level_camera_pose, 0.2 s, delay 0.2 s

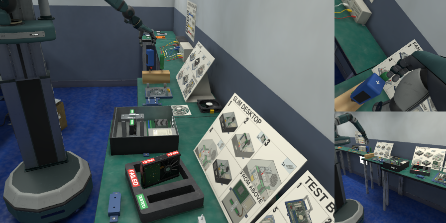R -121 398 1671, 4 100 2, 89 -5 46, 57, tips 15 11 124, 21 83 126, 4 83 126. Base. Camera 661, 1 47 88, 100 -2 0
R470600668504600502589495546057t500500500i500500500m500500500 B500500500

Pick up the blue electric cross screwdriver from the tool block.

R472600670505600502589495546057m500499500
